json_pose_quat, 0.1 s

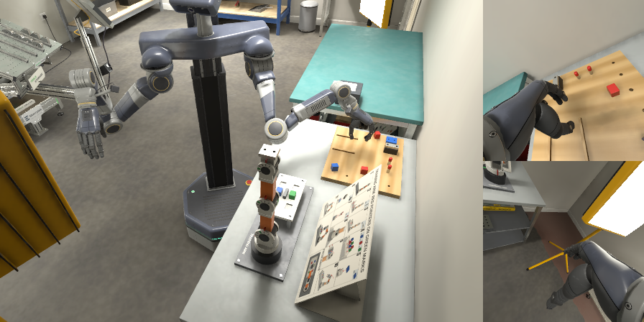R 348 -437 258, 0 0 -100, 100 0 0, 96, tips 15 -12 123, 21 106 124, 4 106 125, -13 107 122, -28 104 102. L 347 594 114, 7 -3 -100, -29 -96 1, 45, tips 15 -17 124, 24 -77 126, 7 -77 125, -10 -41 66, -21 -39 59. Base. Camera 1328 -74 972, -73 11 -67, 18 98 -3
{"right": {"position": [0.348, -0.437, 0.258], "rotation": [0.001, -0.707, -0.707, 0.000], "gripper": 0.096, "thumb": [0.015, -0.012, 0.123], "index": [0.021, 0.106, 0.124], "middle": [0.004, 0.106, 0.125], "ring": [-0.013, 0.107, 0.122], "little": [-0.028, 0.104, 0.102]}, "left": {"position": [0.347, 0.594, 0.114], "rotation": [0.008, 0.988, -0.148, 0.035], "gripper": 0.045, "thumb": [0.015, -0.017, 0.124], "index": [0.024, -0.077, 0.126], "middle": [0.007, -0.077, 0.125], "ring": [-0.010, -0.041, 0.066], "little": [-0.021, -0.039, 0.059]}, "base": [0.000, 0.000, 0.000]}

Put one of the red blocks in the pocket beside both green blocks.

{"right": {"position": [0.348, -0.437, 0.259]}, "left": {"position": [0.320, 0.640, 0.109], "rotation": [0.005, 0.991, -0.130, 0.025], "ring": [-0.010, -0.041, 0.065]}}
